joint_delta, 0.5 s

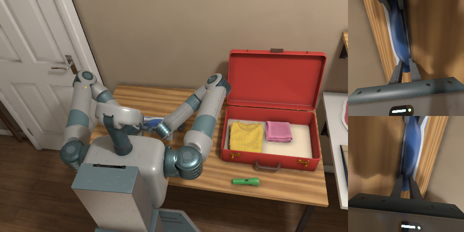R joints 97 16 -124 140 34 -97 44, 528 -79 792, 73 -2 -68, 68 -2 73, 21. L joints 101 17 -129 142 30 -93 45, 525 90 792, 73 -2 -68, -68 2 -73, 22. Torso joints 574. Base. Camera -578 -393 2050, 67 19 -72, 15 -98 -11

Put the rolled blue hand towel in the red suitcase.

R579561590460745655367523 L594556577457757677357513
